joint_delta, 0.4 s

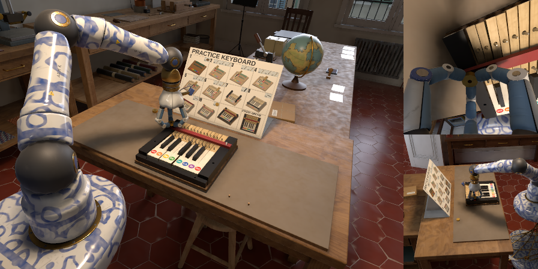R joints -46 49 -67 99 49 67 105, 531 9 69, 0 0 -100, -77 -64 0, 17, tips 0 -18 131, 13 8 131, -14 9 131. Torso joints 495. Base. Camera -169 -461 585, 75 37 -55, 47 -88 5

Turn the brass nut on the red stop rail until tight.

R467590398497597582985486t500513492i482488484m517487486 B500500500
